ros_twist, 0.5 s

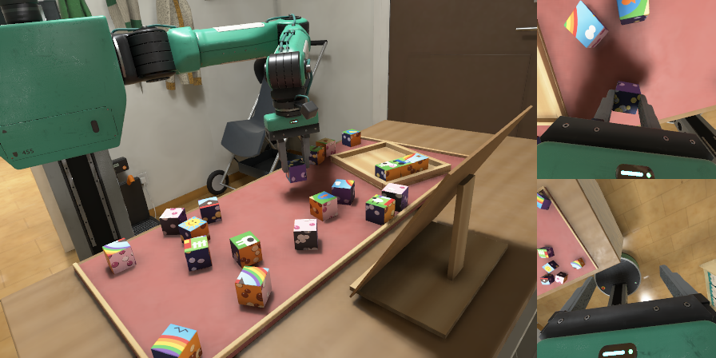R 515 -199 330, 0 0 -100, 0 -100 0, 110. L 408 452 72, 0 1 -100, -26 -96 -1, 39. Base. Camera 1077 73 385, -83 38 -41, 46 88 -11

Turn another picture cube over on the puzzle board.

right_twist: {linear: {x: 0.000, y: 0.000, z: 0.000}, angular: {x: 0.00, y: 0.00, z: 0.00}}
right_gripper: {position: 0.110}
left_twist: {linear: {x: 0.008, y: -0.005, z: 0.046}, angular: {x: -0.23, y: -0.76, z: 0.00}}
left_gripper: {position: 0.035}
cmd_vel: {linear: {x: 0.000, y: 0.000}, angular: {z: 0.000}}
